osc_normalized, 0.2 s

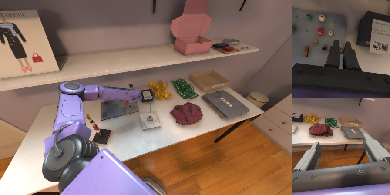R 317 -460 1159, 84 53 -12, 53 -76 38, 94. L 558 468 936, 44 49 -75, 74 -67 0, 13. Head 34 45. Camera 117 45 1543, 59 40 -71, 56 -83 0

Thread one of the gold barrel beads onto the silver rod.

[0.000, 0.000, 0.000, 0.000, 0.000, 0.000, -1.00, -0.174, -0.198, 0.152, 0.000, 0.000, 0.000, 1.00, 0.000, 0.000]
